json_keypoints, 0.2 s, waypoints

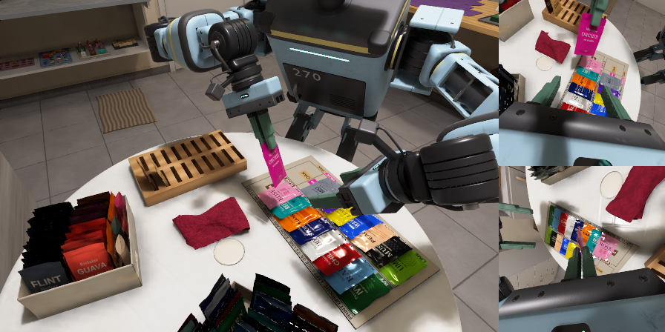R 550 43 194, 17 49 -85, 12 -87 -48, 5. L 599 199 188, -22 -67 -71, -95 30 1, 76. Base. Camera 991 267 570, -64 -39 -66, -52 85 0
{"right": {"points": [529.3, -16.2, 296.5, 548.3, 53.7, 200.0, 551.4, 31.7, 188.0]}, "left": {"points": [625.5, 279.9, 273.3, 553.4, 213.6, 188.9, 645.4, 184.9, 187.8]}, "base": [0.0, 0.0, 0.000]}

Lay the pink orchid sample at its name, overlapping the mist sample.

{"right": {"points": [543.8, 27.4, 280.9, 568.1, 109.5, 195.8, 566.4, 89.0, 179.6]}, "left": {"points": [625.3, 281.0, 272.5, 553.4, 213.8, 188.6, 645.5, 185.4, 187.8]}, "base": [0.2, 0.1, 0.000]}
